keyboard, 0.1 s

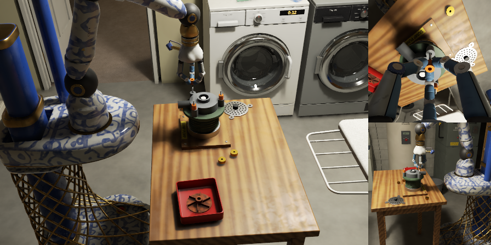R -6 779 1275, 0 100 0, 90 0 45, 10, tips 0 -12 146, 11 7 145, -13 7 146. Base. Camera 1784, -3 61 79, 100 4 0

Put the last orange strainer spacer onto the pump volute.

> f2 x10
